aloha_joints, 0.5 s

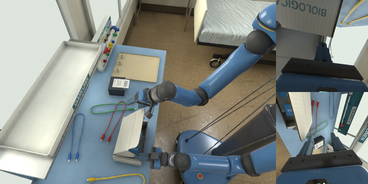R joints -27 35 103 -28 -107 101, 637 -39 1144, 59 -20 -78, 81 9 59, 58. L joints -3 -5 100 20 -17 -19, 624 166 973, 97 -15 -18, 15 99 -2, 2. Torso joints 722. Base. Camera 622 399 1860, 0 -58 -81, -100 0 1
[-0.049, -0.082, 1.747, 0.357, -0.295, -0.340, 0.02, -0.480, 0.608, 1.796, -0.485, -1.862, 1.755, 0.62, 0.722, 0.000, 0.000, 0.000]

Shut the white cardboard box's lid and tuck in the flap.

[-0.052, -0.084, 1.745, 0.361, -0.282, -0.342, 0.03, -0.575, 0.674, 1.640, -0.388, -1.865, 2.122, 0.62, 0.722, 0.000, 0.000, 0.000]
